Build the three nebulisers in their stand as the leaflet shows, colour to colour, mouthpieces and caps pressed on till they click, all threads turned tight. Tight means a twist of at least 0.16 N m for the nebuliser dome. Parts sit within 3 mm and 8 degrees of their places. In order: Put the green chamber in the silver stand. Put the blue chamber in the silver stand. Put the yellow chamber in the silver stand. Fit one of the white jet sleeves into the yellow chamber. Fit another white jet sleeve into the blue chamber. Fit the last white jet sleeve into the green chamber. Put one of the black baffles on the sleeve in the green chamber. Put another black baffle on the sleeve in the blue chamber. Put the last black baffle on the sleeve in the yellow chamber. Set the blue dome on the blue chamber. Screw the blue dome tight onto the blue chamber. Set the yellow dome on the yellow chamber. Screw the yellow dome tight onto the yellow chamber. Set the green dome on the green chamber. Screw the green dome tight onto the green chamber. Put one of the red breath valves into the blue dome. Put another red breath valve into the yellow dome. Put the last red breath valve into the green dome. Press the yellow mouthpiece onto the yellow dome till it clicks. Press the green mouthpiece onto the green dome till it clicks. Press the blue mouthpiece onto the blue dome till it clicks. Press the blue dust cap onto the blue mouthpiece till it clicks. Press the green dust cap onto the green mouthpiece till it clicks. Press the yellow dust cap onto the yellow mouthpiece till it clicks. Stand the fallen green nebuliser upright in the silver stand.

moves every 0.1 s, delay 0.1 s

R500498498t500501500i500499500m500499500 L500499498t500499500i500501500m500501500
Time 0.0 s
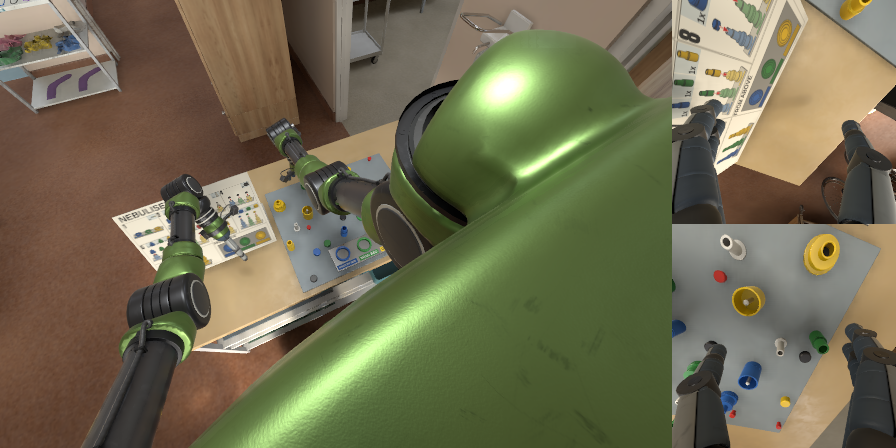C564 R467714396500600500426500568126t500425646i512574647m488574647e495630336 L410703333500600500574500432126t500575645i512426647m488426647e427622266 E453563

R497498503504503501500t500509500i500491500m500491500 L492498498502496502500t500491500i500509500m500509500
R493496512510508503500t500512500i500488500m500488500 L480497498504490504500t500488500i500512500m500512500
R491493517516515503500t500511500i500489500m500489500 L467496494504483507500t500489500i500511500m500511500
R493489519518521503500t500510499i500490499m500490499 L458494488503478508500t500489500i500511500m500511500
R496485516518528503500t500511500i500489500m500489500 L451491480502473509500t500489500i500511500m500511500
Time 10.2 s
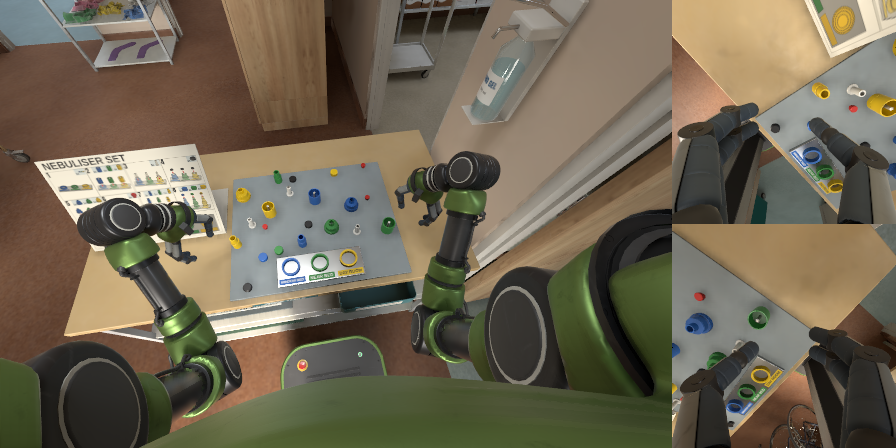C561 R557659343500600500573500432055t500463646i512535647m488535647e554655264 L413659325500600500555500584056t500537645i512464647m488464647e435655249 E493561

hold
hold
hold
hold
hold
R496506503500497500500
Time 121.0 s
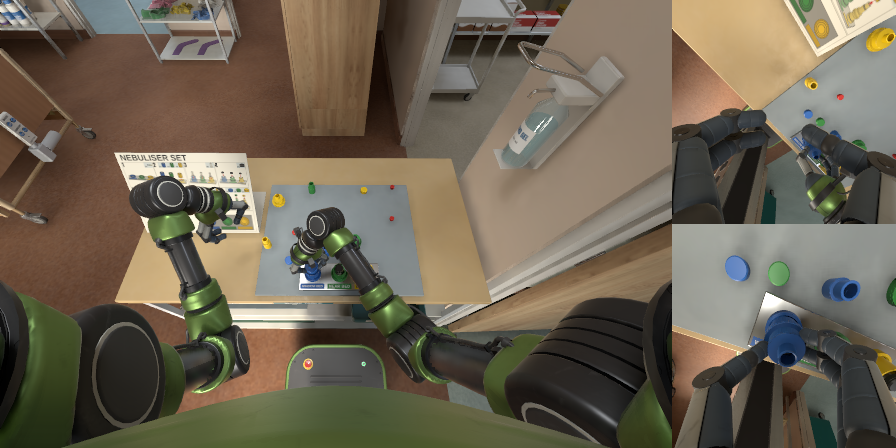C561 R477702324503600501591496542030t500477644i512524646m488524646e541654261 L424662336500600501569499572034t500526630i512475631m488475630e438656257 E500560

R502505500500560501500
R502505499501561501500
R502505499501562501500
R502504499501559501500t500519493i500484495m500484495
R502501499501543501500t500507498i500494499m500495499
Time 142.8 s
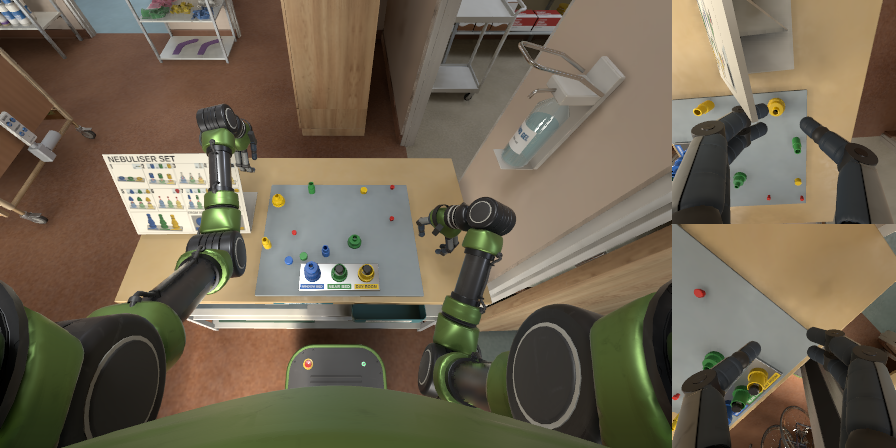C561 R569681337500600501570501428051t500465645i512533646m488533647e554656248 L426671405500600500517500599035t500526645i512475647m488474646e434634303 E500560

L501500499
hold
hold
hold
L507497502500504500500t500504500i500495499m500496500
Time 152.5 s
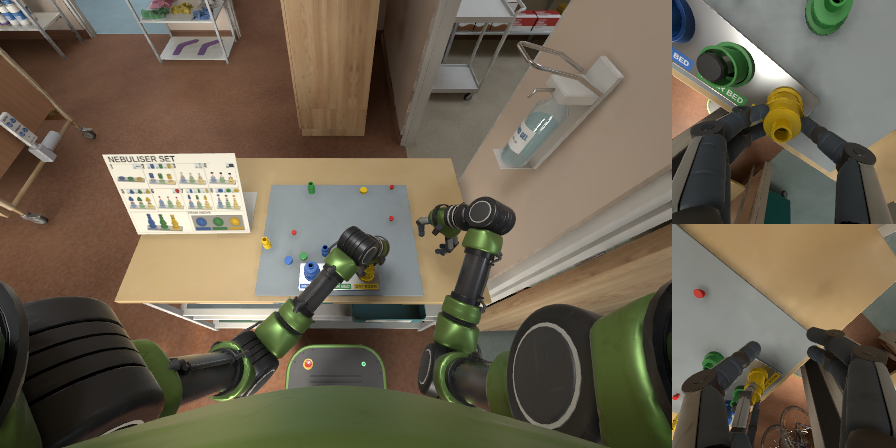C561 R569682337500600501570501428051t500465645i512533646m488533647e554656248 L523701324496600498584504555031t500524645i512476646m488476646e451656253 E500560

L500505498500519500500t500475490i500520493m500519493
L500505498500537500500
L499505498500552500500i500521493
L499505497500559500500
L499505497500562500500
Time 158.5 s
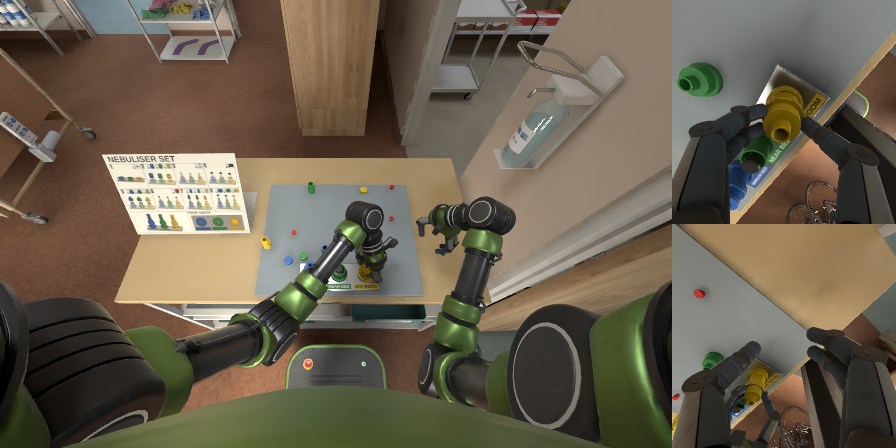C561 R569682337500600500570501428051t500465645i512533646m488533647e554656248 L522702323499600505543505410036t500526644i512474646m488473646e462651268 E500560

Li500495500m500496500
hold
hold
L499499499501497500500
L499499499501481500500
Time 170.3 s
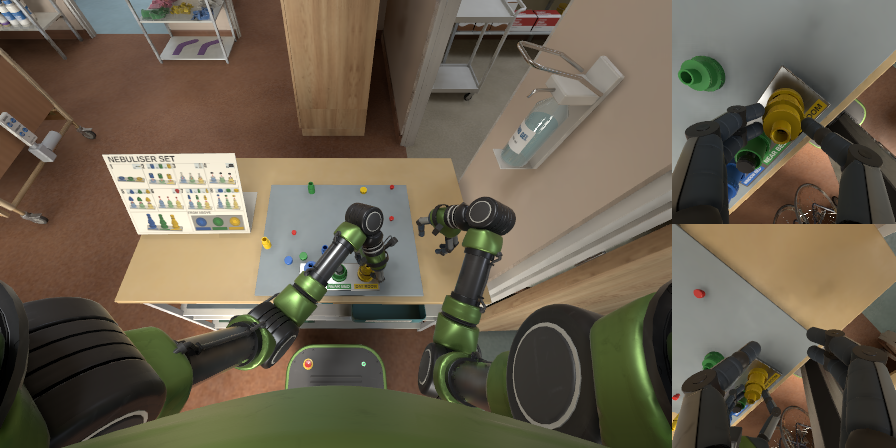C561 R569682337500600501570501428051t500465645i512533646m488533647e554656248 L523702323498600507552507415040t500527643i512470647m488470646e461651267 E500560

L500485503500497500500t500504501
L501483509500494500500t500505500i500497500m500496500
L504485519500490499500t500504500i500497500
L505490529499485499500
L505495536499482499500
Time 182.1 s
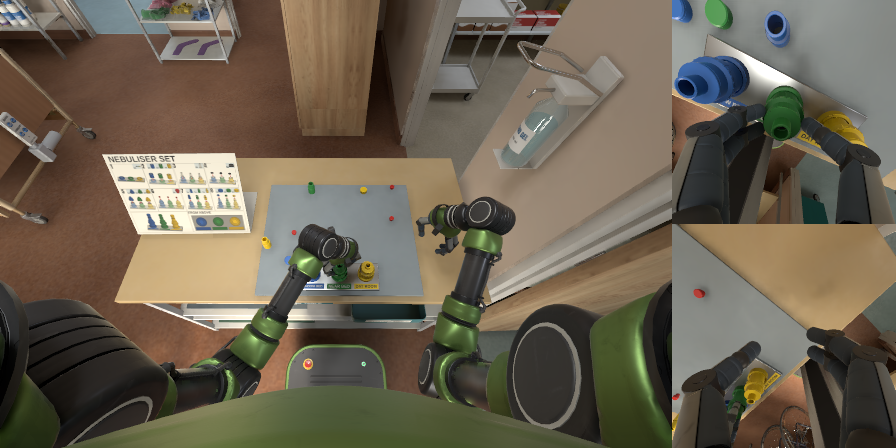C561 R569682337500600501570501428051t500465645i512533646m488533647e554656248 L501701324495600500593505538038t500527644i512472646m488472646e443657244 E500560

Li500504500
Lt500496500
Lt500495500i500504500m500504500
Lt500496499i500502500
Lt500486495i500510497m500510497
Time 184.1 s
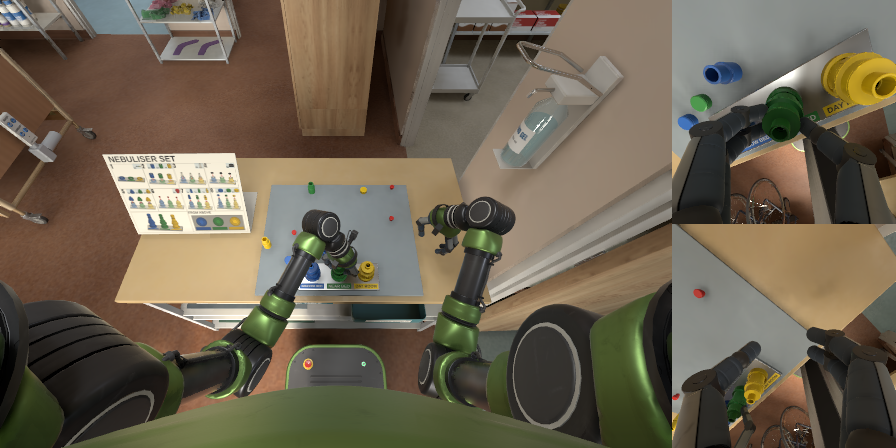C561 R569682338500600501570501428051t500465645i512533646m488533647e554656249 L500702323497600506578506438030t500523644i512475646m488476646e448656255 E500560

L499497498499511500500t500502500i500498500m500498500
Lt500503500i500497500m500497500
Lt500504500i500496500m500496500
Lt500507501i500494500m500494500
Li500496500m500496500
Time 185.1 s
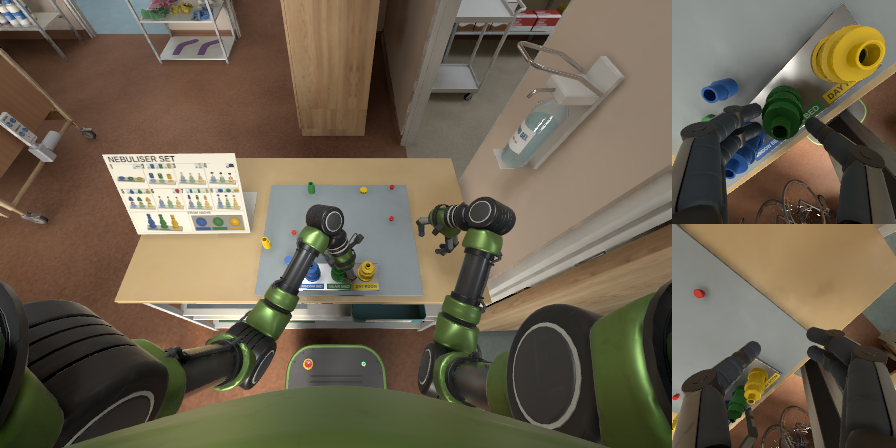C561 R569682337500600501570501428051t500465645i512533646m488533647e554656248 L500701323498600505565506424048t500533645i512468646m488468646e450655258 E500560

L500499499500451500500
L500499499500444499500
L500499500500442499500t500501500
L500499501500442499500t500500501
L500500500500442499500t500493499i500505499m500505499
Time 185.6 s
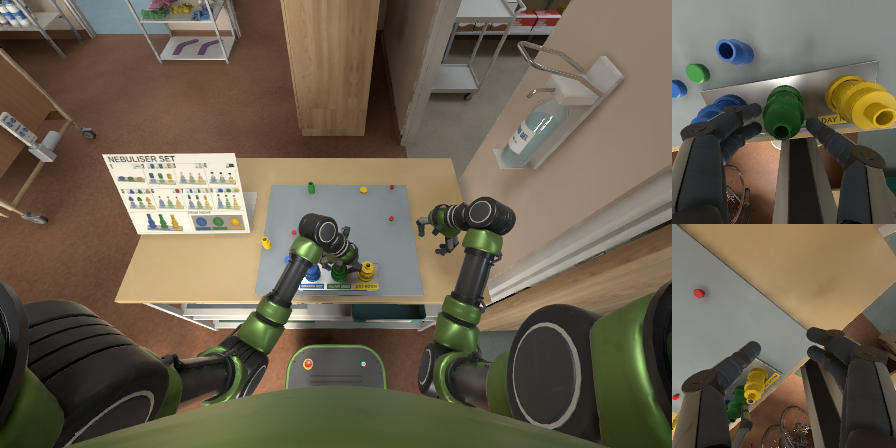C561 R569682337500600501570501428051t500465645i512533646m488533647e554656248 L500701323494600502598506482048t500533645i512468646m488468646e446656251 E500560

L500501500501445499500t500498500i500502500m500502500
L501500500501459499500t500490498i500508499m500508499
Lt500502501i500499501m500499501
Li500499501
Lt500498501i500502501m500502501
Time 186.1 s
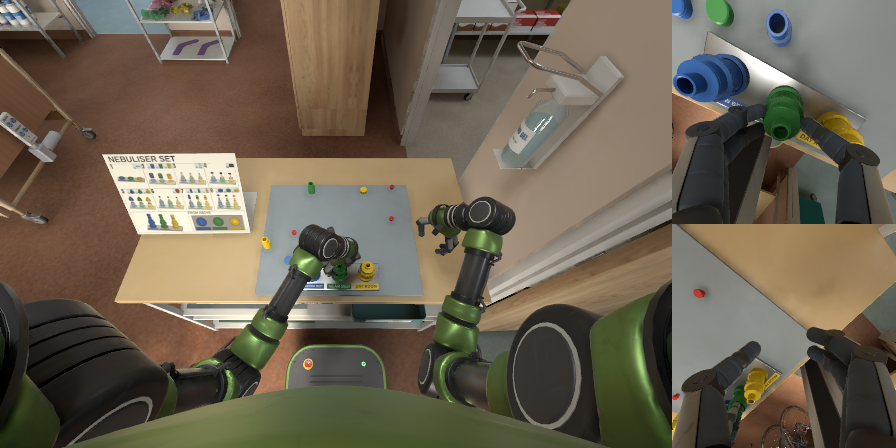C561 R569682337500600501570501428051t500465645i512533646m488533647e554656248 L501701324495600499592505539039t500528645i512472646m488472646e443657244 E500560

Li500505500m500505500
hold
Lt500496500i500505500m500505500
Lt500494498i500504499m500504499
Lt500484495i500511497m500511497
Lt500475490i500519494m500518494
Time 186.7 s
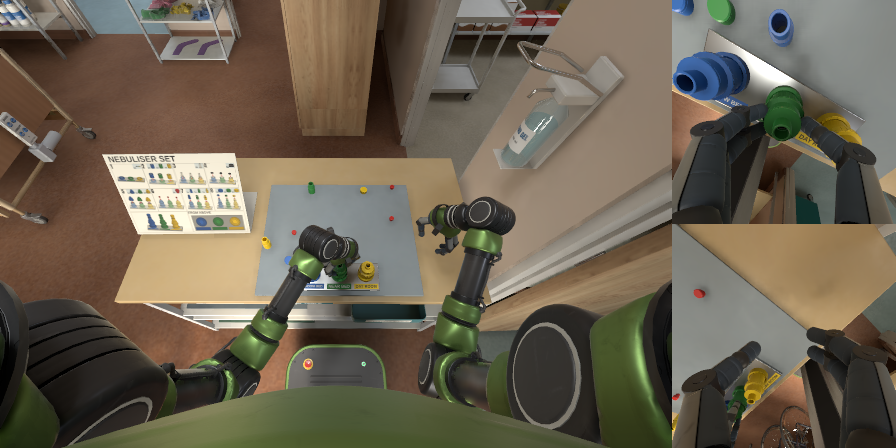C561 R569682337500600501570501428051t500465645i512533646m488533647e554656248 L501701324495600499592505540034t500526646i512474647m488475647e443657244 E500560

Lt500474489i500520493m500520493
L499500499i500522492m500521492
L499502499m500522492
L499505499500503500500
L499505498500518500500
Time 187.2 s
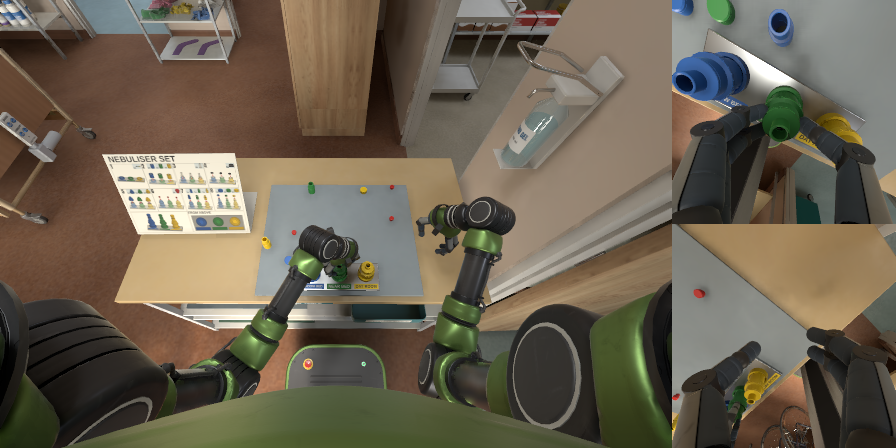C561 R569682337500600501570501428051t500465645i512533646m488533647e554656248 L501702324495600499592505540030t500523644i512475646m488476646e443657244 E500560

L499505498500535500500
L499505498500549500500
L499504498500556500500
L498504498500558500500
L498504498500559500500
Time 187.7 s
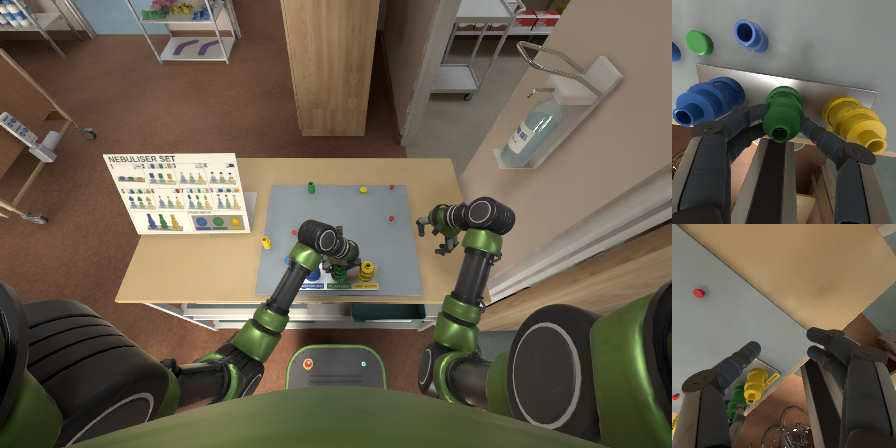C561 R569682338500600501570501428051t500465645i512533646m488533647e554656249 L501702324495600502600505497030t500523644i512475646m488476646e445656248 E500560

L498504497500560500500
L498504498499557500500
L498504498499542500500
hold
hold
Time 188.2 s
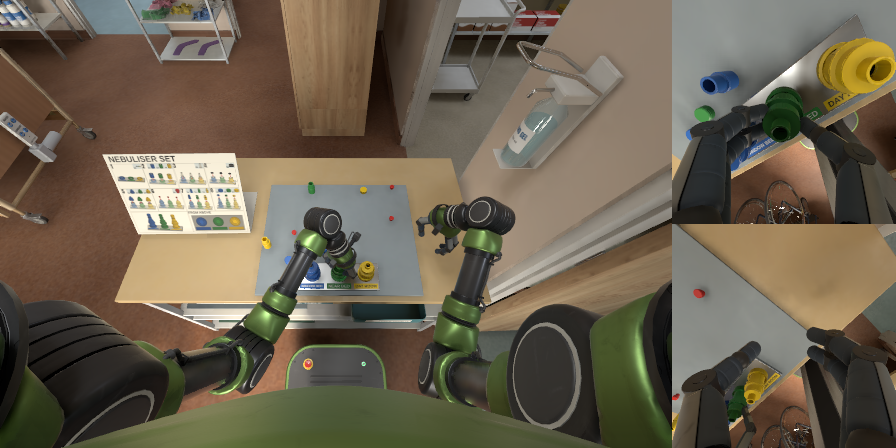C561 R569682338500600501570501428051t500465645i512533646m488533647e554656249 L500702323498600506570506429030t500523644i512475646m488476646e449655257 E500560

hold
hold
hold
L499501499t500481493i500516495m500516495
L499498499t500494498i500506499m500506499
L499497499t500501500i500499500m500499500
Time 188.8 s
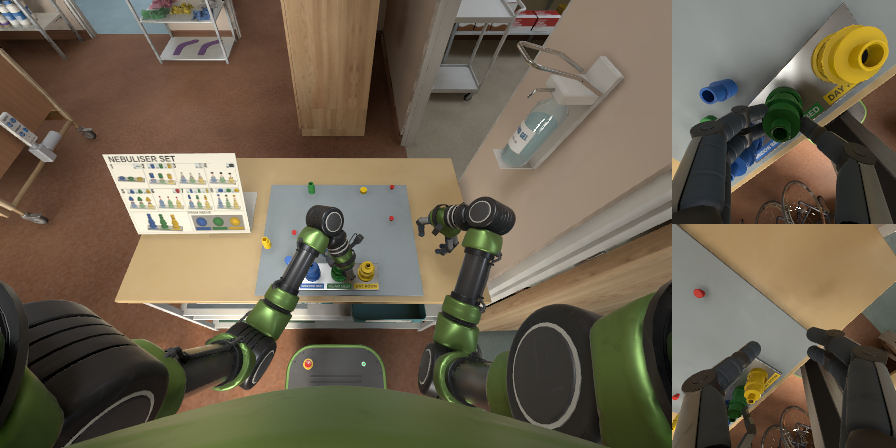C561 R569682337500600501570501428051t500465645i512533646m488533647e554656249 L500702323498600506564505423030t500523644i512475646m488476646e450655258 E500560

Lt500502500i500498500m500498500
Lt500503500i500497500m500497500
Lt500503500i500496500m500496500
Lt500507500i500494500m500494500
Lt500506501i500496500
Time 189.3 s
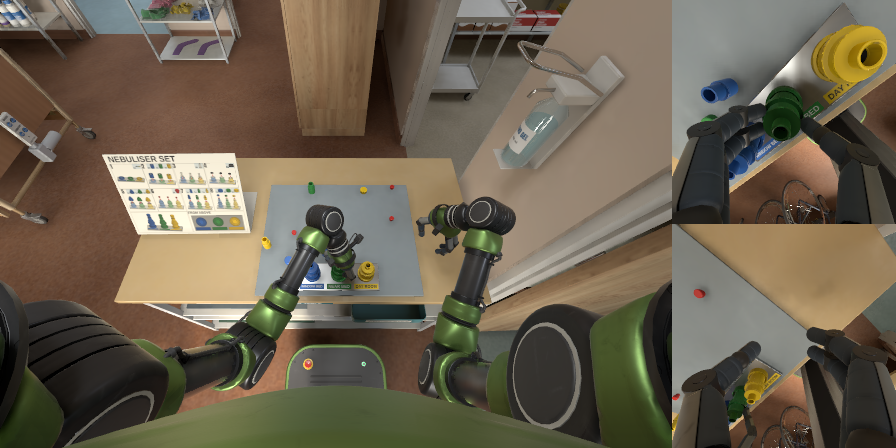C561 R569682337500600501570501428051t500465645i512533646m488533647e554656248 L500701323498600505564505423038t500527644i512472646m488472646e450655258 E500560

hold
L500500499500498500500
L500499500500483500500t500501500
L500499500500465500500
L500499500500451500500
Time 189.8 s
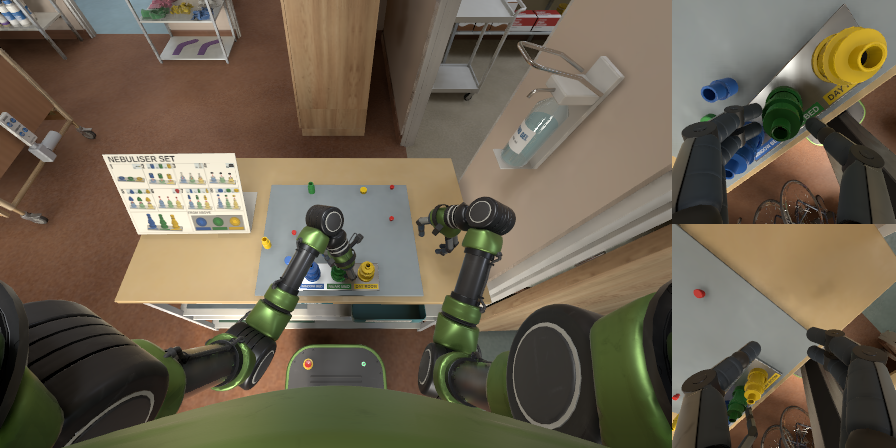C561 R569682337500600500570501428051t500465645i512533646m488533647e554656248 L500701323498600505567505426048t500533645i512468646m488468646e450655257 E500560

L500499499500444499500
L500499500500442499500
L500499500500442499500
L500500500500442499500t500494499i500505499m500505499
L500501500501445499500t500498500i500501500m500502500
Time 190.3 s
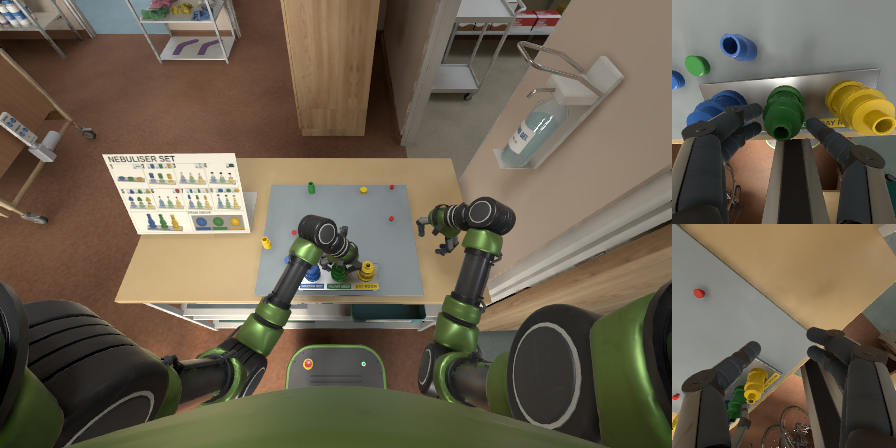C561 R569682337500600501570501428051t500465645i512533646m488533647e554656248 L500701323495600502599506489048t500533645i512468646m488468646e445656249 E500560

L501500500501459499500t500491498i500507499m500507499
Lt500502501i500499501m500499501
Lt500502501
Lt500498502i500503501m500503501
L499500499t500496500i500505500m500505500
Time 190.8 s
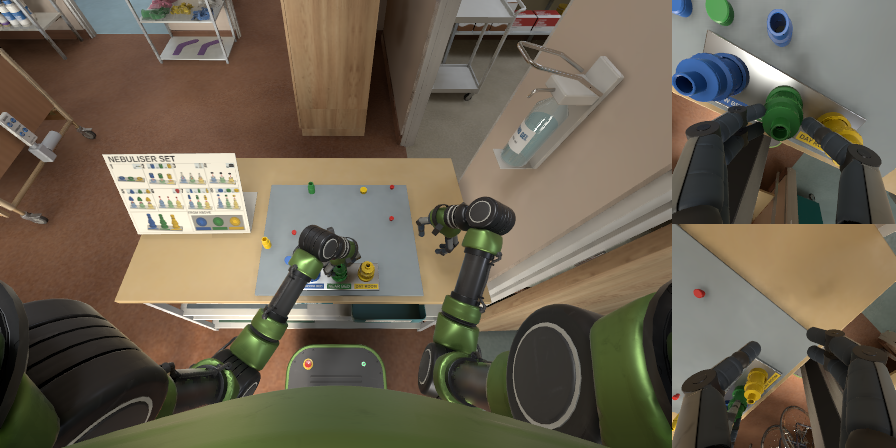C561 R569682337500600501570501428051t500465645i512533646m488533647e554656248 L501701324495600499592505539042t500530645i512471647m488471647e443657244 E500560

Lt500495500
Lt500495500i500505500m500506500
Lt500492498i500505499m500505499
Lt500483494i500513496m500512496
Lt500474489i500520493m500519493
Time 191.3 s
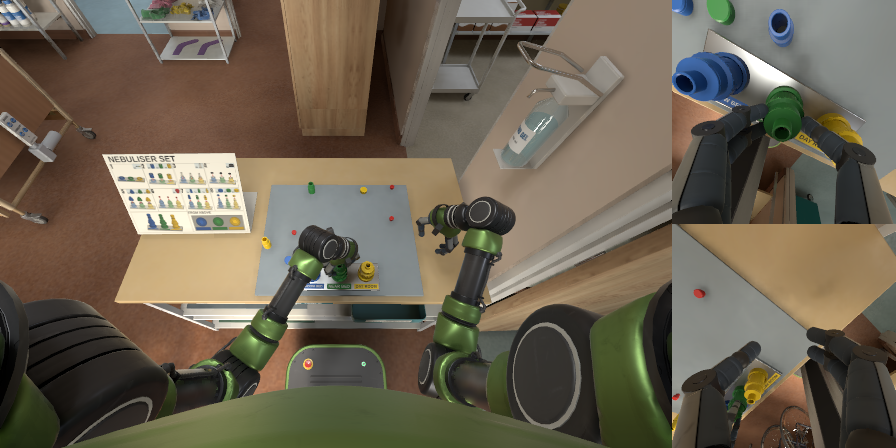C561 R569682337500600501570501428051t500465645i512533646m488533647e554656248 L501702324495600499592505540033t500526646i512475647m488475647e443657244 E500560

Lt500475489i500521493m500520493
Lt500475489i500522492m500522492
L500502499
L500505499500503500500
L499505498500518500500t500476490
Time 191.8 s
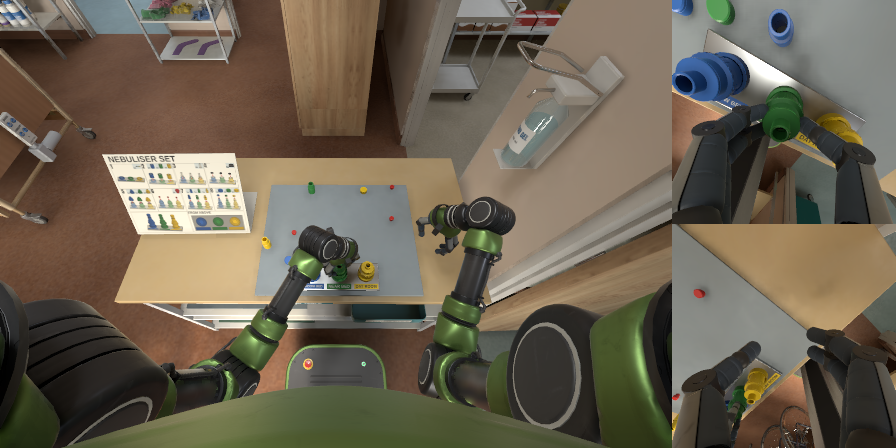C561 R569682337500600501570501428051t500465645i512533646m488533647e554656248 L501702324495600499592505540030t500523644i512475647m488476646e443657244 E500560

L499505498500535500500
L499504498500549500500
L499504498500556500500
L499504498500558500500
L499504498500559499500
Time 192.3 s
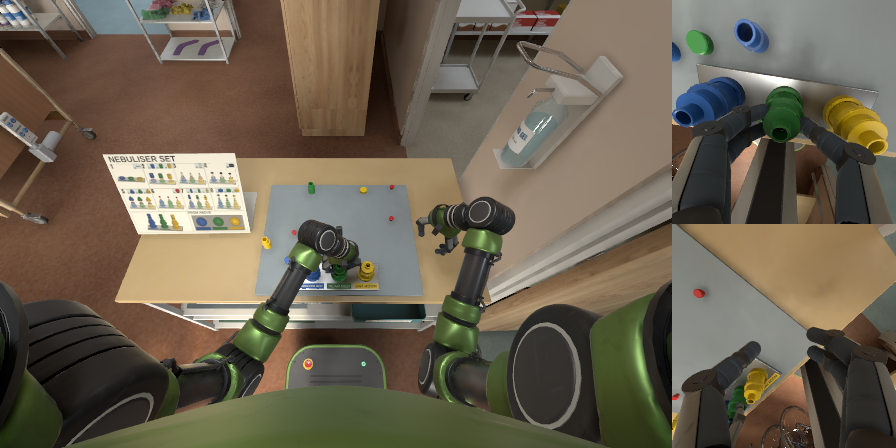C561 R569682338500600501570501428051t500465645i512533646m488533647e554656249 L501702324494600502600506497030t500523644i512476646m488476646e445656248 E500560

L498504497500560499500
L498504498499557500500t500481493i500517495m500516495
L499501498499542500500t500493498i500506499m500506499
L499498498t500501500i500499500m500499500
Lt500502500i500498500m500498500
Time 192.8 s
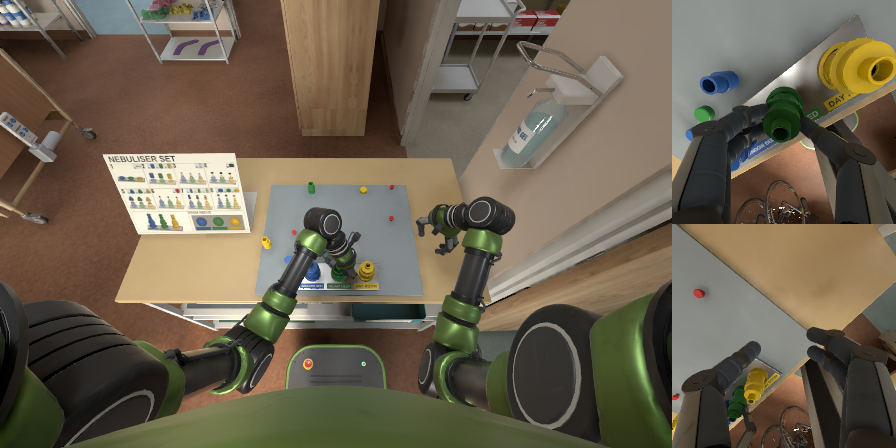C561 R569682338500600501570501428051t500465645i512533646m488533647e554656249 L500702323497600506570506429031t500524644i512476646m488476646e449655257 E500560

L499498498t500503500i500497500m500497500
L499498499500502500500t500504500i500496500m500496500
Lt500507501i500493500m500493500
Li500495500m500495500
hold
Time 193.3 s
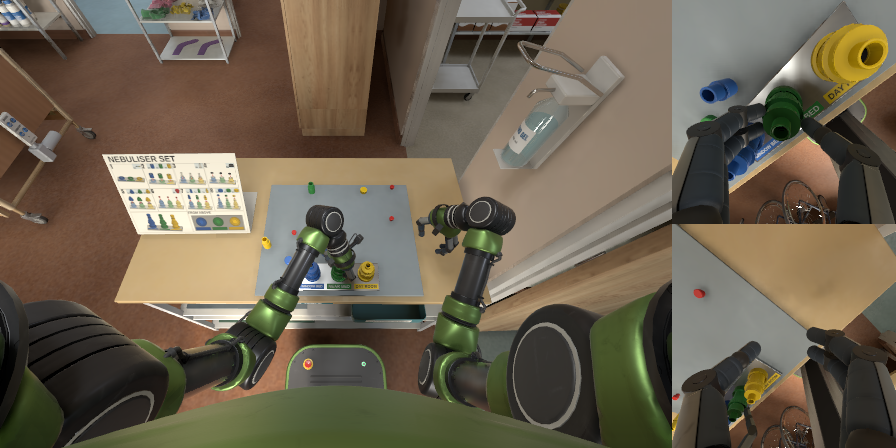C561 R569682337500600501570501428051t500465645i512533646m488533647e554656248 L500702323498600505563505423041t500529645i512471647m488471646e450655258 E500560

hold
L500499499500497500500t500501500
L500499499500482500500
L500499499500465500500
L500499499500451500500
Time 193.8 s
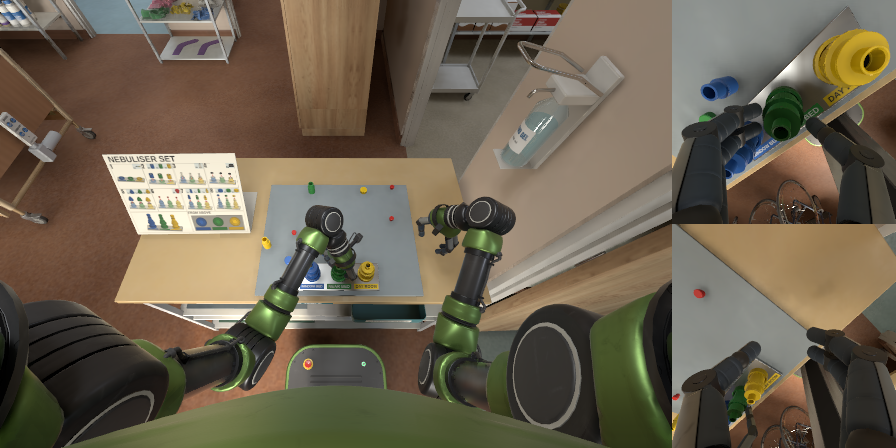C561 R569682337500600501570501428051t500465645i512533646m488533647e554656248 L500702323497600505570505429048t500533645i512468647m488468646e450655257 E500560

L500499500500444499500
L500499500500442499500
L500499501501442499500
L500500500501442499500t500494499i500505499m500504499
L501500500501444499500t500498500i500502500m500502500
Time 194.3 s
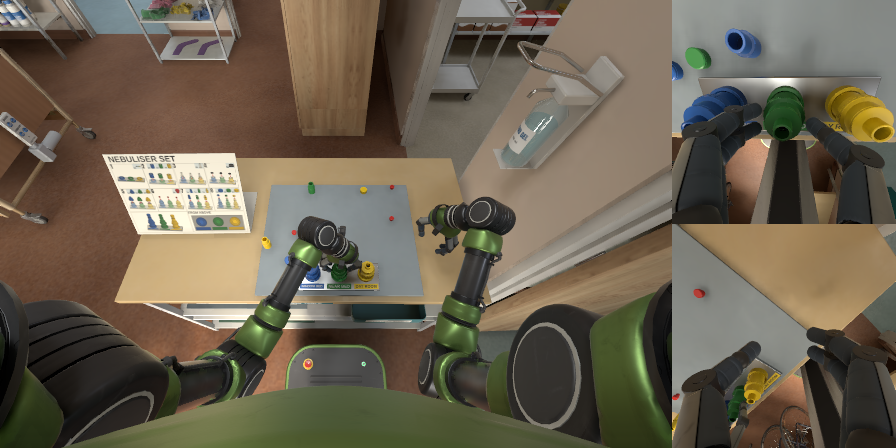C561 R569682337500600501570501428051t500465645i512533646m488533647e554656248 L500702324494600501600506497048t500533645i512468647m488468646e445656249 E500560

L501500500501459499500t500491498i500507499m500506499
Lt500501500i500499500m500500501
Li500499500
Lt500498501i500503501m500502501
L499500499500499500500m500505500
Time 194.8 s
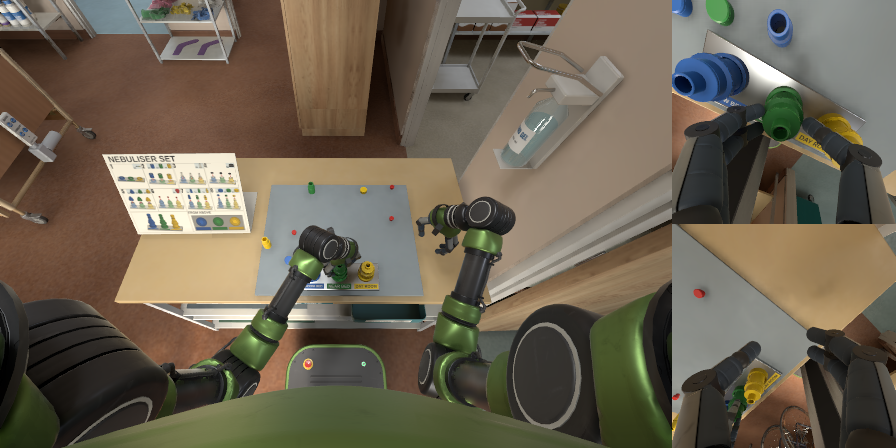C561 R569682337500600501570501428051t500465645i512533646m488533647e554656248 L501702324495600500592505540042t500530645i512471646m488470647e443657244 E500560

hold
Lt500496500i500506500m500505500
Lt500496499i500504499m500504499
Lt500486495i500511496m500511497
Lt500476490i500518493m500518493
L500499499t500474489i500520493m500520493
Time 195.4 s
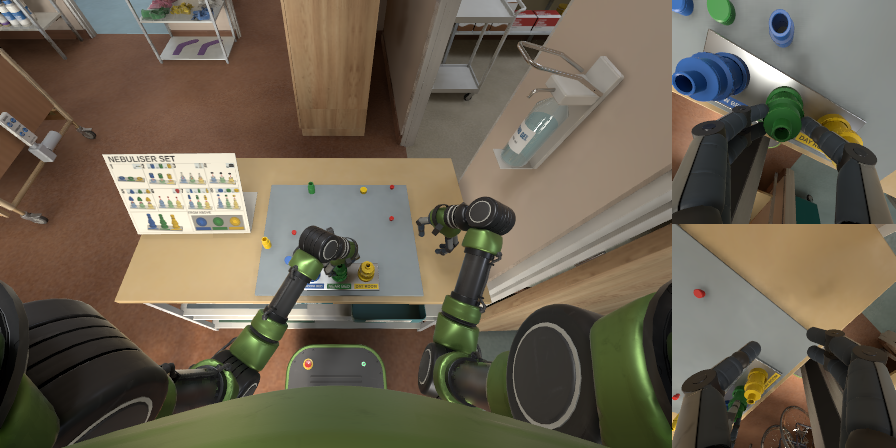C561 R569682337500600501570501428051t500465645i512533646m488533647e554656248 L500702324495600500591505540033t500525645i512476647m488475647e443657244 E500560

Li500521493m500521493
hold
hold
L499505499t500472487i500524491m500524491
L499510499t500465481i500530487m500530487
L499512499t500464480i500531487m500531487
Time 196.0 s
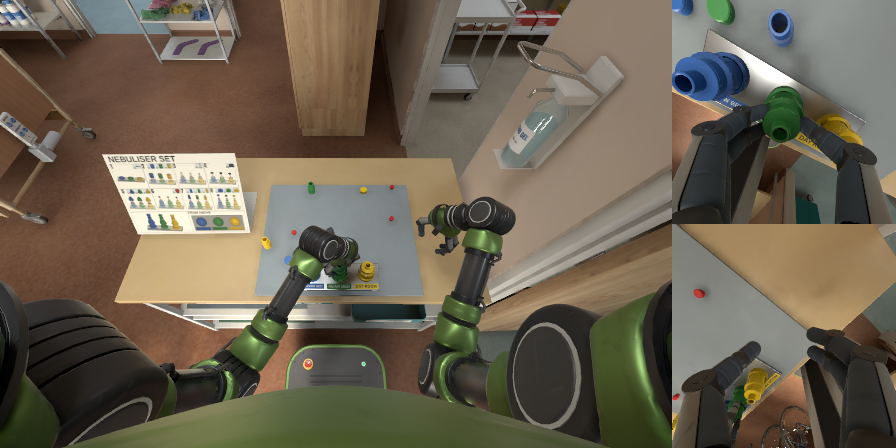C561 R569682337500600501570501428051t500465645i512533646m488533647e554656248 L501702324495600500591505540030t500523644i512476646m488476646e443657244 E500560

L499514498500503500500
L499514498499518500500t500464480
L499514497499535500500
L499514497499549500500
L498514497500556499500
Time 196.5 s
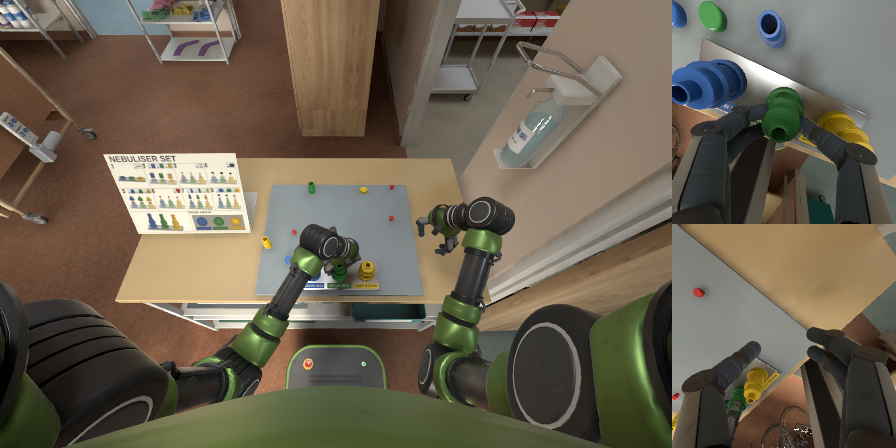C561 R569682338500600501570501428051t500465645i512533646m488533647e554657249 L501703325494600500596506526030t500522643i512475646m488475646e444657247 E500560

L498514496499559499500
L497514497499560499500
L497514497499560499500
L497514497498557499500
L497513497498542499500
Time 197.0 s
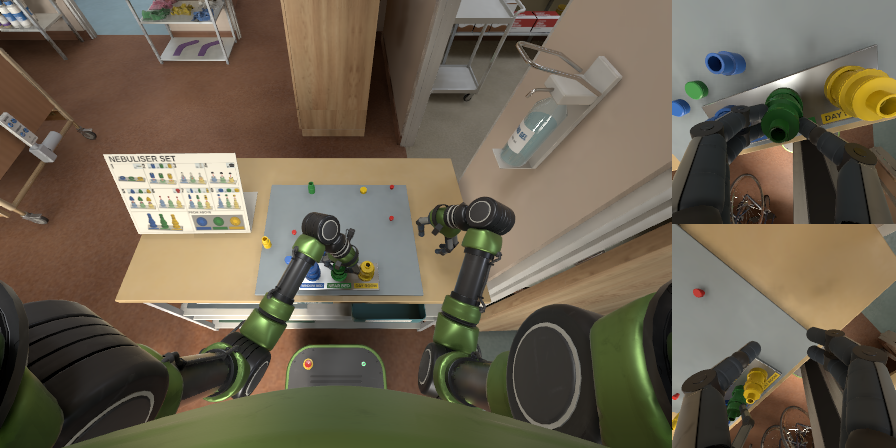C561 R569682338500600501570501428051t500465645i512533646m488533647e554657249 L501703324495600506587507451029t500521643i512475646m488475645e448656255 E500560

L498513498498525499500
L500500501500499500500
hold
R500500500
hold
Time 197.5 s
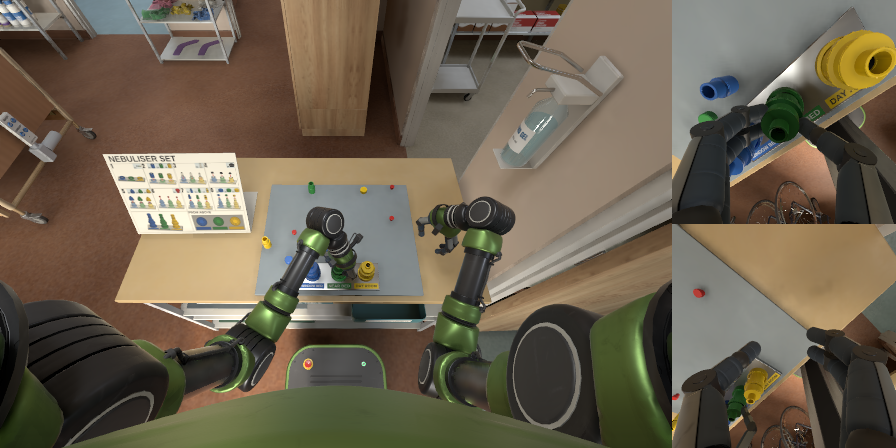C561 R569682338500600501570501428051t500465645i512533646m488533647e554656249 L501702324496600507570507429029t500521643i512475646m488475646e449655257 E500560

hold
hold
L499500499t500473488i500526491m500525492
Lt500490497i500509498m500509498
Lt500501500i500499500m500499500
Lt500502500i500498500m500498500
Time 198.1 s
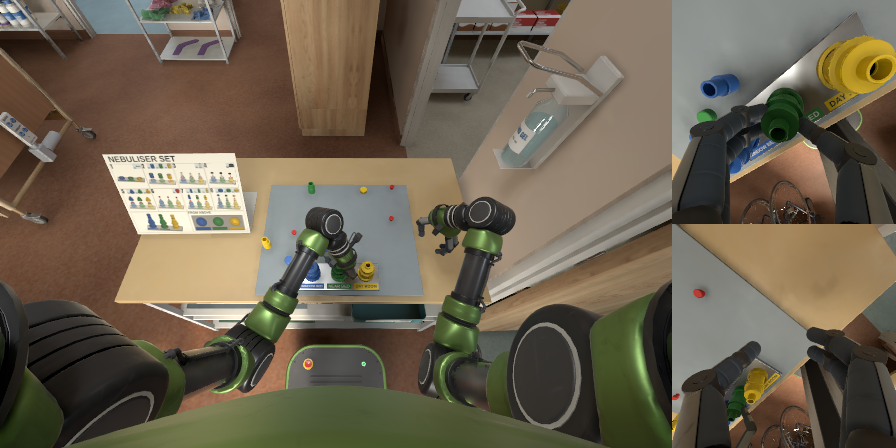C561 R569682337500600501570501428051t500465645i512533646m488533647e554656248 L501702323497600507571507430031t500522643i512474647m488474646e449655256 E500560

Lt500503500i500497500m500497500
Li500497500m500497500
Lt500502500
Lm500499500
L499499500t500503500i500496500m500498500
L499497500t500505501m500497500
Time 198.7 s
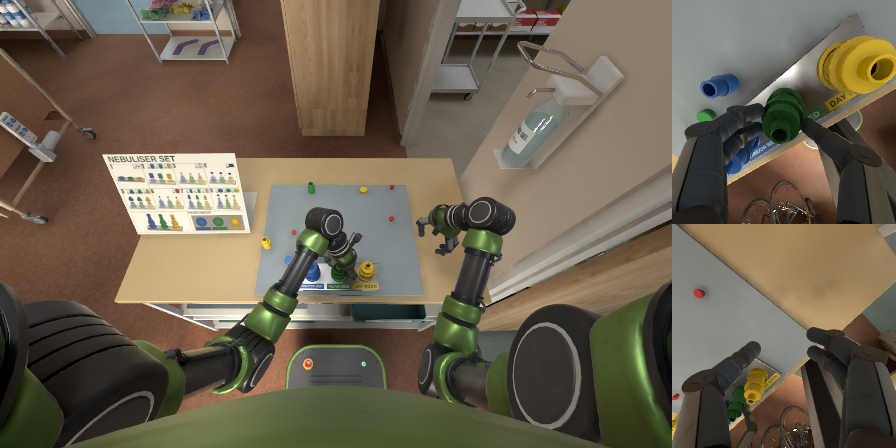C561 R569682337500600501570501428051t500465645i512533646m488533647e554656248 L500703323497600507572507430039t500526643i512470647m488470646e449655256 E500560

L499494499t500506502
L500491499t500506502
L500487499500499500500
L500484499500495500500
L499483499500489500500
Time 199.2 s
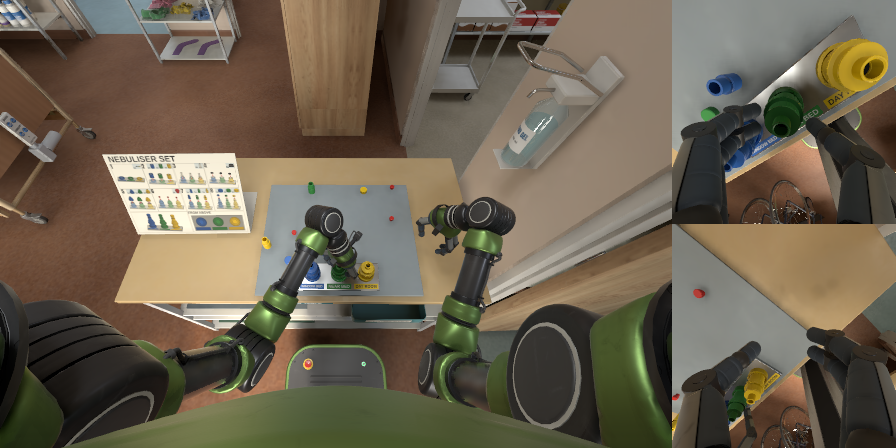C561 R569682337500600501570501428051t500465645i512533646m488533647e554656248 L500700323496600507572507431049t500534645i512467647m488467646e449655256 E500560

L499483499500483500500t500501500
L499485499500478500500
L500487499500478500500
L500490499500479500500
L500494499500486500500
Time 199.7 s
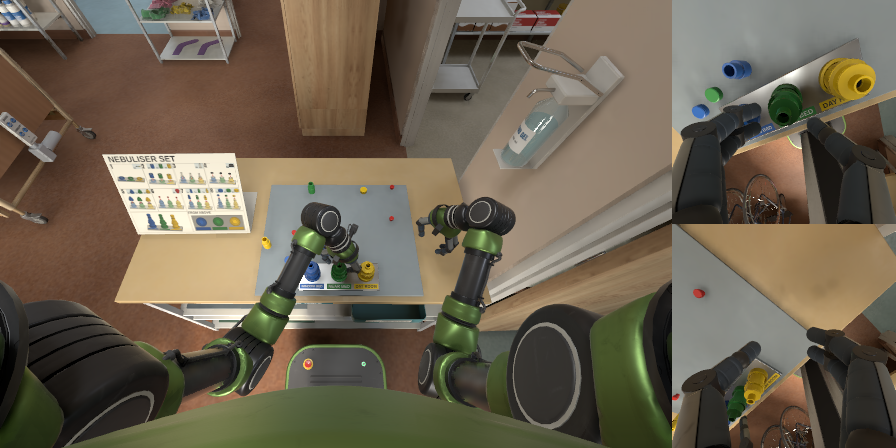C561 R569682337500600501570501428051t500465645i512533646m488533647e554656248 L500694323495600505586507450050t500534645i512467647m488467646e448656255 E500560

L500497499500492500500
hold
hold
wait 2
R499500499 L499499499
R499504499e500504501 Le500504501
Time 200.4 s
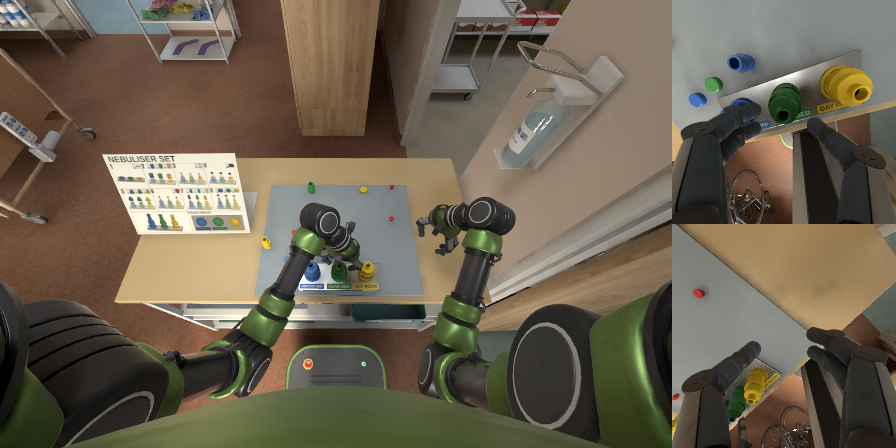C561 R569682337500600501570501428051t500465645i512533646m488533647e554656248 L501693323494600505591507459050t500534645i512467647m488467646e448656254 E500560

R499509499e500509501 Le501509502
R500514499e500515501 Le502515504
R500518499e500520501 Le503519505
R500521499e500523501 Le503522506
R499523499e500524501 Le504523507
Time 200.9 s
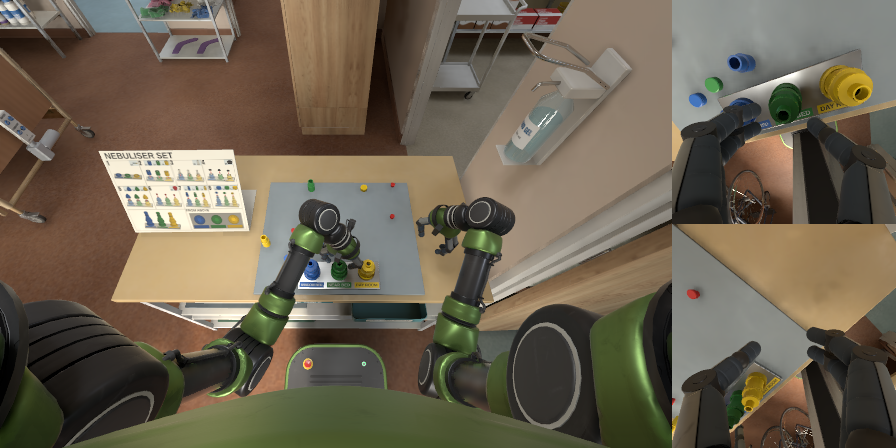C561 R569682337500600500570501428051t500465645i512533646m488533647e554656248 L500688323494600505591507459050t500534645i512467647m488467646e448655255 E500560

R499522499e500524501 Le504523508
R499521499e500522501 Le504521508
R499518499e500519501 Le503518507
R500513499e500514501 L499500499
hold
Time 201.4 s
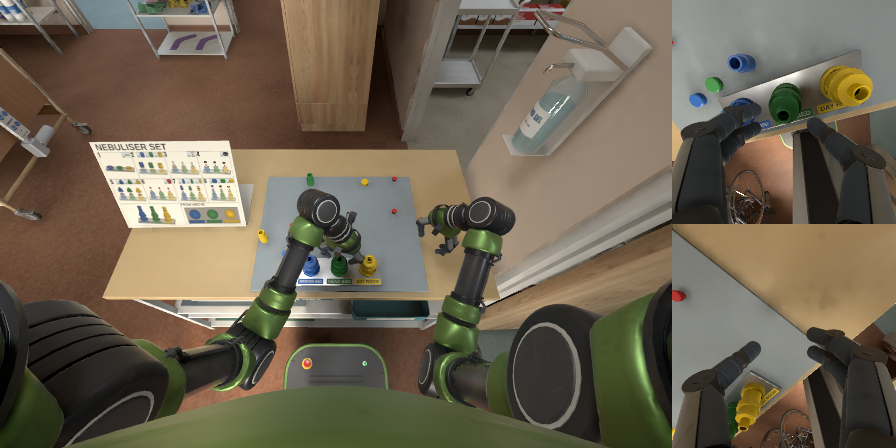C561 R569682337500600500570501428051t500465645i512533646m488533647e554656248 L500679323494600505591507459050t500534645i512467647m488467646e450655257 E500560

R500503499
hold
hold
R499500499 L495496504500498499500t500495500i500505500m500504500
L488492510500495499500
L476493522500493499500i500505500m500505500
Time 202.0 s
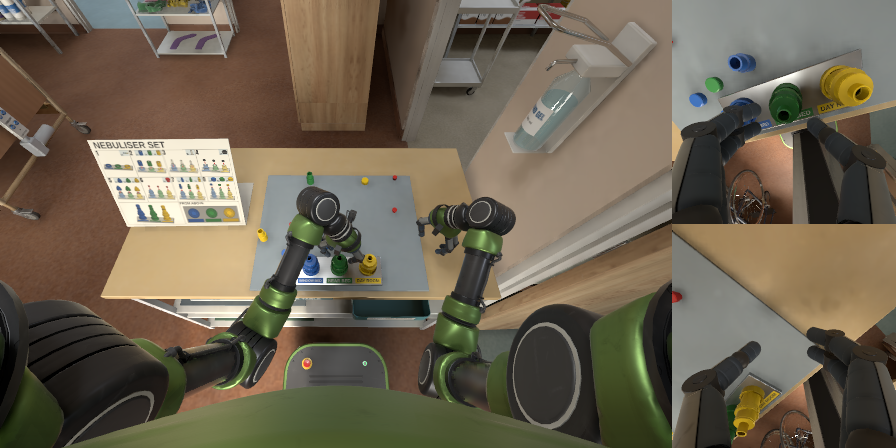C561 R569682337500600501570501428051t500465645i512533646m488533647e554656248 L500677324494600505591507459049t500534645i512467647m488468646e450655258 E500560

L465498532499491499500t500495500i500505500m500504500
L456504540499490499500t500495500i500504500m500504500
L451508545499490500500t500496499i500503499
L449510548500489500500t500484495i500513497m500513497
L448512548500489500500t500496499i500504499m500503499
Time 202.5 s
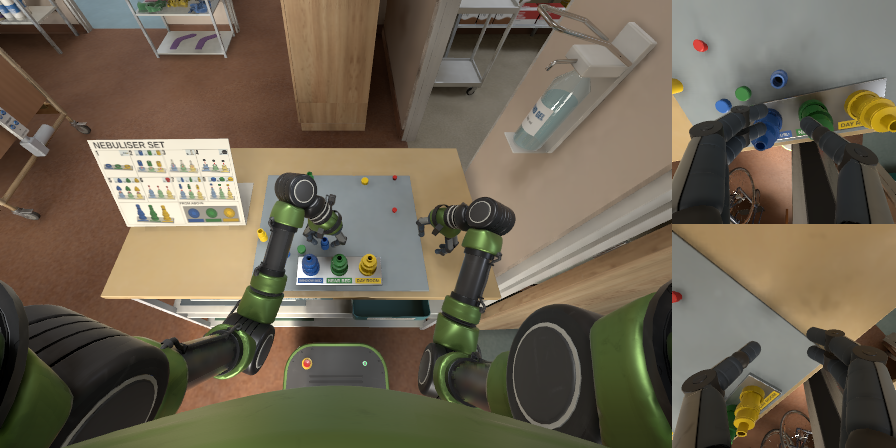C561 R569682337500600501570501428051t500465645i512533646m488533647e554656248 L487677336496600503595505470035t500526645i512474647m488474646e449654264 E500560

L448512548500488499500t500486496i500511497m500510497
L449513547500488499500t500508503i500495502m500495502
L454514543500489499500i500494502
L460515537500490500500t500510503
L471515526500491500500
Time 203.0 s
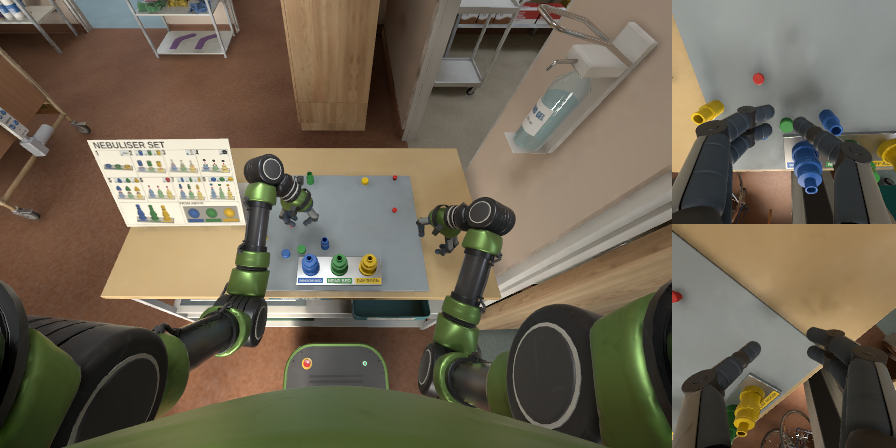C561 R569682337500600501570501428051t500465645i512533646m488533647e554656248 L467682355497600501599503485026t500521645i512479646m488478646e445651275 E500560

L480513516500492500500
L489509508
hold
hold
L500500500
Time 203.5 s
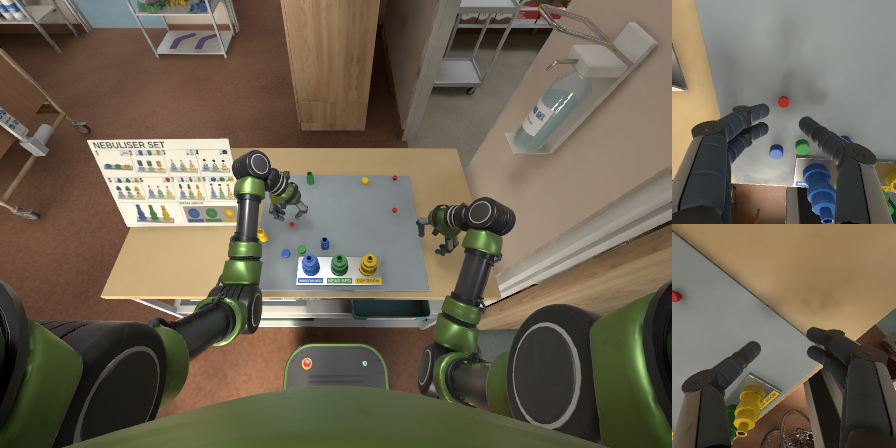C561 R569682337500600501570501428051t500465645i512533646m488533647e554656248 L459687363497600500600503495033t500525645i512476647m488476647e443649279 E500560

hold
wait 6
L500508499t500499500i500501500m500501500
L501517499
L501528499
L501534499t500496500i500504500m500504500
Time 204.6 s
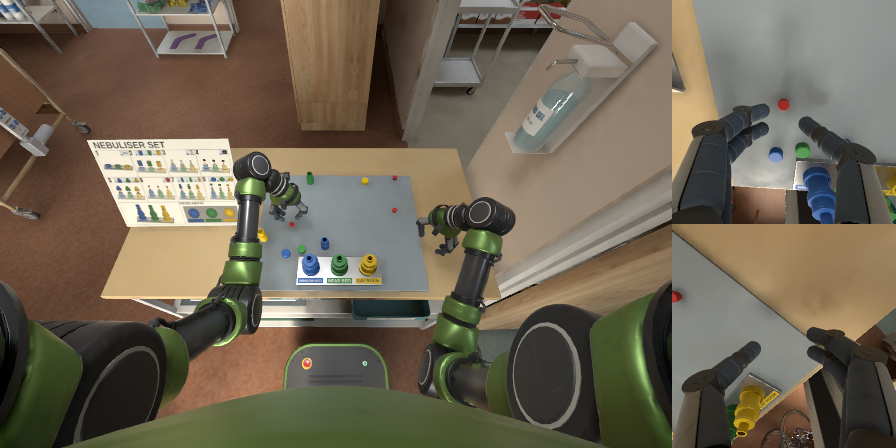C561 R569682337500600501570501428051t500465645i512533646m488533647e554656248 L459689363497600500600503495032t500525645i512476647m488476647e443650279 E500560

L500532499t500495500i500505500m500505500
L500526499i500505500m500505500
Lt500495500i500505500m500505500
L500507499t500495500i500505500m500505500
Lt500498499i500502499m500502499
